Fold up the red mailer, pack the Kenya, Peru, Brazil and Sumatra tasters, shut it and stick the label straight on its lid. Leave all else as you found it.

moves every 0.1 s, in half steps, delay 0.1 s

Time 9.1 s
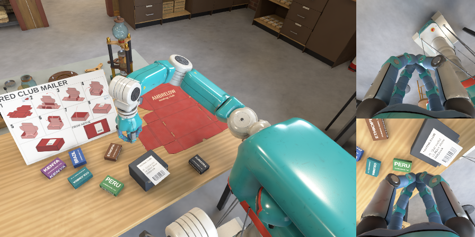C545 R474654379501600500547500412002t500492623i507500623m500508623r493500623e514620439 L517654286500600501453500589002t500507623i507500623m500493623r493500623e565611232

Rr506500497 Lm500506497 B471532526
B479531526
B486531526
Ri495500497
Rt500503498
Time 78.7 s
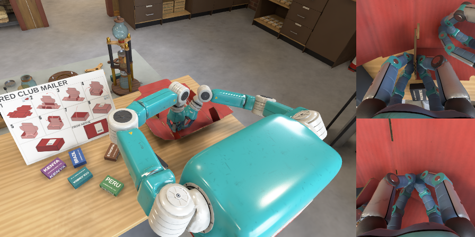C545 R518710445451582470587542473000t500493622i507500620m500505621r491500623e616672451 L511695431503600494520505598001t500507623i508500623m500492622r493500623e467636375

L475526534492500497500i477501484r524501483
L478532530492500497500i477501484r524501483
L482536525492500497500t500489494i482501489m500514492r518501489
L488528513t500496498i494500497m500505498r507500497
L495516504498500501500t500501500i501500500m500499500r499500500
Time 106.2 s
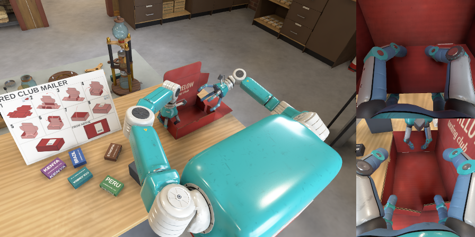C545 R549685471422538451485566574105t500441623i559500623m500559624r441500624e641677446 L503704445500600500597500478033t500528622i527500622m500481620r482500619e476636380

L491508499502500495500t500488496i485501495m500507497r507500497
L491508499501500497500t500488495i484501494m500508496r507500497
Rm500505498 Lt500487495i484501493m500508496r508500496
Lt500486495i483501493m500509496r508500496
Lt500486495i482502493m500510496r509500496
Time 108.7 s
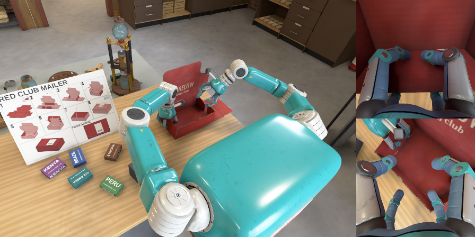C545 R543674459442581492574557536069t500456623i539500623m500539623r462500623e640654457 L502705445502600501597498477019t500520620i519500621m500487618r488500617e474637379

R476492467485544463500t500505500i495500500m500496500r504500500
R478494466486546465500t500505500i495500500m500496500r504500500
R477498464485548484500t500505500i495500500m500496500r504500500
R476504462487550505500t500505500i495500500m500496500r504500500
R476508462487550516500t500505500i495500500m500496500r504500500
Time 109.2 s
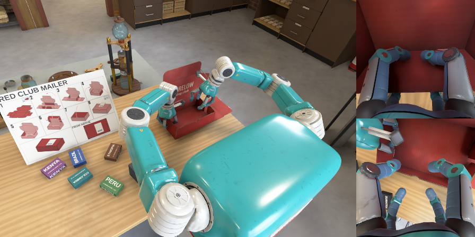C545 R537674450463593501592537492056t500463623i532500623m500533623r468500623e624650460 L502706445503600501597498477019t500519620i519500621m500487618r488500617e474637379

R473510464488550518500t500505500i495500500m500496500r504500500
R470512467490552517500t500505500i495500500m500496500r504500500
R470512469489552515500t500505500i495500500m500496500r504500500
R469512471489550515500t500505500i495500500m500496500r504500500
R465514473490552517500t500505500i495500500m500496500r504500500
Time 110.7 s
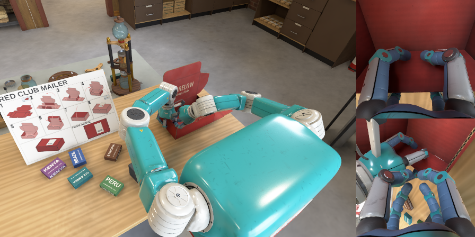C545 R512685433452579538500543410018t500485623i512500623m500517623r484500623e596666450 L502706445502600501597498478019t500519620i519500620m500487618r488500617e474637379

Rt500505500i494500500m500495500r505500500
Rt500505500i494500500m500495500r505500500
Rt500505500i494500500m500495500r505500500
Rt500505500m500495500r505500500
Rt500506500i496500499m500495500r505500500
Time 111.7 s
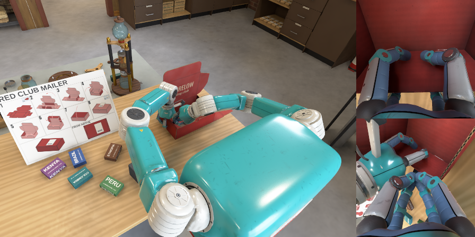C545 R512685433451579538500543410002t500493625i506500625m500508625r493500625e597664451 L502706445502600501597498478019t500519620i519500620m500487618r488500617e474637379

R499530498i491500495m500493496r508500496e509506501
R502532499t500508496m500493496r508500496
R502530499t500507496
R502528499i492500495
R500528500m500497499
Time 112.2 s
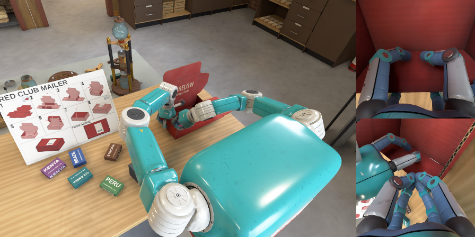C545 R512692433451578538500543410000t500493625i507500625m500503621r492500625e598666451 L502706445502600501597498478016t500517619i517500620m500488617r489500617e474637379

Rt500508496i490500495m500499500r509500495 Lt500490494i482500489
Rt500508496i487500497m500502501 Lt500491495
hold
Ri486500496
Rt500508496 Lt500495498i491500496m500508496r508500496
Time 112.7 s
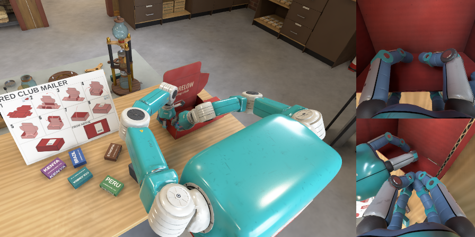C545 R512692432450579537500543410000t500492625i508500628m500499619r491500625e598667450 L502706445502600501597498478014t500516619i515500619m500489617r489500616e474637379

Rm500504501 Lt500500499i499500500m500501500r501500500
R502522506 Lt500499500
R502524506t500507496r510500495 Li499500500
R500524506m500504502 Li499500499m500501499
Lt500499499r501500499
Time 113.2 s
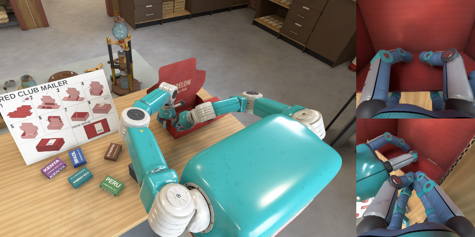C545 R512693432450579537500543410000t500492625i508500628m500499618r491500625e599667450 L502706445502600501597498478015t500517619i516500620m500488618r489500617e474637379

Ri487500494
Rm500505502 Lt500498498i498500498
Li497500499
Li497500499
Lt500497499m500503499r502500499
Rt500507497m500506503 Lt500509501i509500501m500489502r489500502
Lt500516503i516500502m500481504r480500505
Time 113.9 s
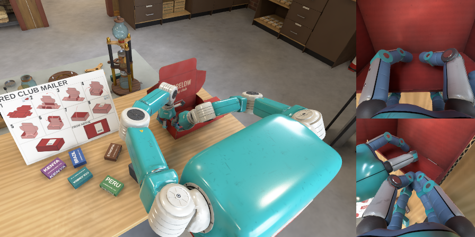C545 R512693432450579537500543410000t500491625i507500628m500499617r491500625e599667450 L502706445503600501597498478016t500516619i516500619m500487617r488500617e474637379

Lt500520503i519500503m500476505r475500506
Lt500511503i513500503m500485504r484500505
Lt500504502i506500502m500493502r493500502
Rt500507496 Lm500499501
hold
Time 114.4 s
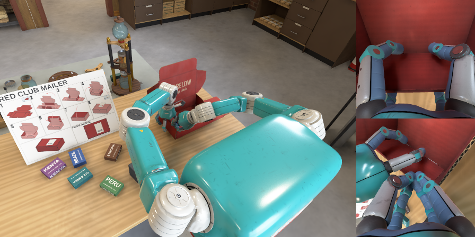C545 R512693432450578537500543410000t500491625i507500628m500498617r491500625e599667450 L502706445503600501597498477054t500534623i534500623m500466623r466500623e474637379

hold
hold
Rt500506497
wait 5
Rm500507503
hold
hold
L498468501
L498434501
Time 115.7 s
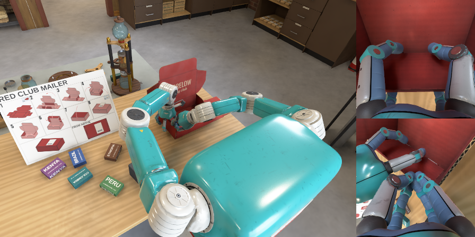C545 R512693432450578537500543410000t500491625i507500628m500498616r491500625e599667450 L502703445503600501597498477054t500534623i534500623m500466623r466500623e474636379

L501422502
L501428502502498495500
L498448501513498478500
Rt500508496i485500493m500505503r512500494 L497466499524500458500
Rt500506497i487500494m500507504r510500495 L498476501531500449500
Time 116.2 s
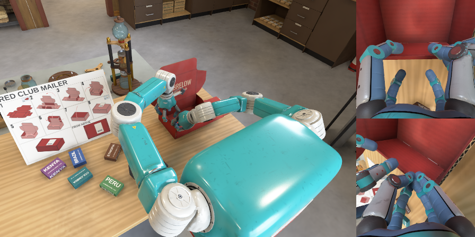C545 R512693432450578537500543410000t500491625i507500628m500498616r491500625e599667450 L502687445519598511596484477054t500534623i534500623m500466623r466500623e463630373

L503480507531500449500
L509484512531500449500
L510490515531500449500
L510494515531500449500
L513498516531500449500
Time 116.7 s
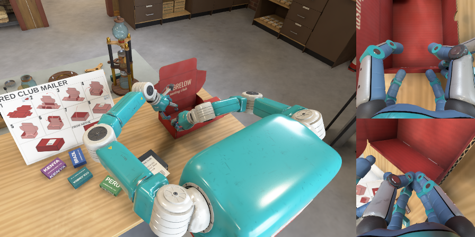C545 R512693433450578537500543410000t500491625i507500628m500498616r491500625e599667450 L505682449561570538579449467054t500534623i533500623m500466623r466500623e450646360

L514500518531500449500
L514502518530500451500
Rt500507497 L509514512519500471500
L502524506507500491500
L501526502
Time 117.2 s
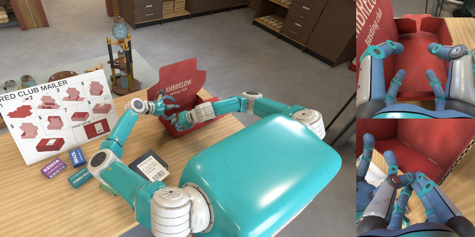C545 R512693433450578537500543410000t500491625i507500628m500498616r491500625e599667450 L508684453578537550560434454054t500534623i533500623m500466623r466500623e453666355

L502528499
L499526498
L499532498
L497532499m500498500r496500501
Lr494500501
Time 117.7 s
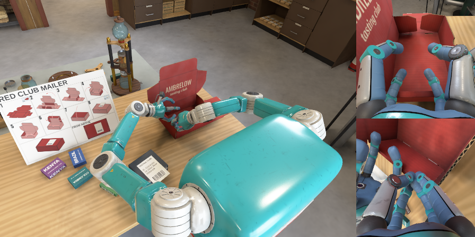C545 R512693433450578538500543410000t500491625i507500628m500498616r491500625e599667450 L508686452578537550560435454051t500534623i533500623m500469623r471500622e454667355

Lm500496500
R503520501 Lm500495501r493500501
L497530499r492500501
Lm500494501r491500501
Lm500494501
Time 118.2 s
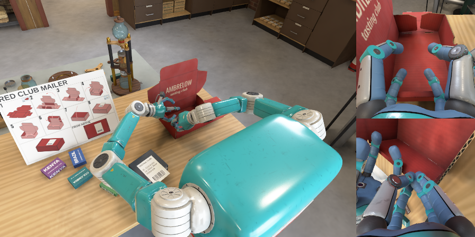C545 R512693432450578538500544410000t500491625i507500628m500499617r490500625e599667450 L508687453578538550561435455052t500534623i533500623m500469623r470500623e454667355

Lm500493501r490500501
R503516503 Lr489500501
R503496503 Lm500492501r488500501
R503476501 L497526499
R499456503m500504503 L496520506r487500501
R499446503500498500500t500505497i489500493r509500495 L494516513m500491500r487500501
R507448508501492497500t500499499i496500496m500510505r503500497 L494514511m500492500r488500501
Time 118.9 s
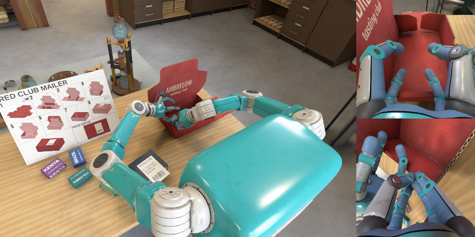C545 R512687432451579538500543410000t500492625i507500628m500500617r491500625e597663452 L508687453578538549560434455054t500534623i533500623m500466624r466500623e455666357

R517454517504484494500t500487500i512500499m500521506r491500499 L495512504
R529466523509466490500t500482500i518500497m500528506r483500499 L496498500r494500500
R539478527511450485500t500481499i519500498m500525504r483500499 L499480496m500496500r496500500
R544484530512444482500t500489499i514500497m500514501 L502462495m500498500r498500500
R546490529512444482500i507500498 L506452493m500504500r505500500
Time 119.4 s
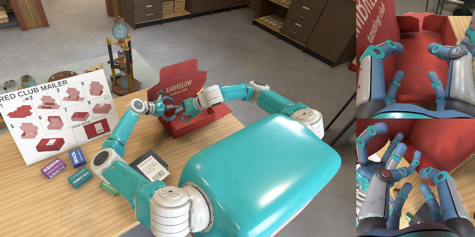C545 R519678438449582528531547418037t500474624i522500625m500525623r478500623e610654458 L508684454578538549560434455060t500534623i533500623m500461623r458500624e454664356

R546492529512444482500t500499500m500502500 L503452492m500505500r507500499
R545494532512444482500r499500500 L506458493t500496500i496500500m500504500r504500499
R543494532512444482500t500501500 L517482500499502503500t500495500i495500500m500506499r506500499
R544494530512442482500m500499500 L529508503500506511500t500495500m500506500r505500500
R544494530512442482500 L535520506501516525500t500495500i495500500r505500500
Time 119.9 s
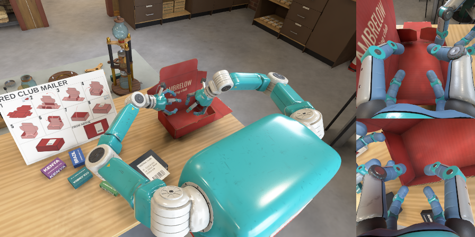C545 R532677446453588510575546452043t500472624i526500623m500528623r473500623e626645461 L511676454578539548561435454050t500530623i530500623m500466623r465500623e453660358

R545494532512442482500 L533518506502524538500t500495500i495500500m500505500r505500500
R544494530512442482500 L531520507501528545500t500495500m500505500r505500500
R549494530514444486500t500501500 L531522507501528547500t500495500i495500500m500506500r505500500
R561500540514450499500 L528526506501528547500t500495500i495500500m500505500r505500500
R574506550514456514500 L524528506501528547500t500495500i495500500m500505500r505500500
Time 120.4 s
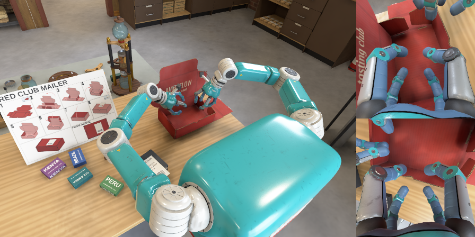C545 R545676455464593498593536504041t500473624i526500623m500527623r473500623e638640460 L519683455568567531568461438036t500523623i524500623m500474623r472500623e463648371

R581508556513456521500 L521530504501528547500t500495500i495500500m500506500r505500500
R581506556513456521500 L519532503503526546500t500495500i495500500m500506500r505500500
R579506557513458521500 L513532506503526546500t500495500i495500500m500506500r505500500
R579508557513458521500 L510534504503526544500t500495500i495500500m500506500r505500500
R578514559513456521500 L512536504501520534500t500495500i495500500m500506500r505500500
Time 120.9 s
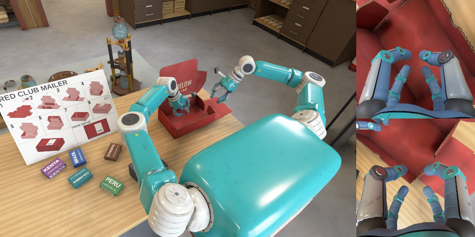C545 R566678471448585490575551543041t500473624i526500623m500527623r473500623e663639450 L523693457539590519560491420021t500515623i517500623m500481624r478500623e478640380

R571520560513456521500 L512536504501514523500t500495500i495500500m500506500r505500500
R562530563512458519500 L510536503t500495500i495500500m500506500r505500500
R555540568513458521500 L508536503t500495500i495500500m500506500r505500500
R546548568513456521500 L505532502500500500500t500495500i495500500m500506499r505500500
R541556565514456518500 L502528499t500495500i494500500m500507499r505500500
